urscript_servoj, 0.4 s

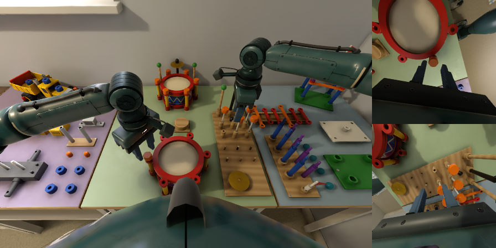R joints 89 36 -96 88 90 -84 -31, 513 -175 148, 0 0 -100, 99 -14 0, 40. L joints 67 37 -74 119 75 -101 131, 370 117 139, 0 1 -100, -80 60 1, 36. Torso joints 367. Base. Head 0 48. Camera 108 -1 545, 67 0 -74, 0 -100 0
servoj([1.5584, 0.6276, -1.6719, 1.5273, 1.5642, -1.4671, -0.5331]) # right
rq_move(162) # right
servoj([1.1719, 0.6507, -1.2889, 2.0832, 1.3069, -1.7599, 2.2907]) # left
rq_move(172) # left
set_torso([0.367])
set_base([0.000, 0.000, 0.0000])
set_head([-0.0003, 0.8382])

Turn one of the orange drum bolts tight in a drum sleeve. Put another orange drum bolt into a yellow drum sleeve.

servoj([1.5364, 0.6588, -1.6700, 1.4720, 1.5542, -1.4519, -0.6700]) # right
servoj([1.1631, 0.6477, -1.2932, 2.0767, 1.2952, -1.7525, 2.3112]) # left
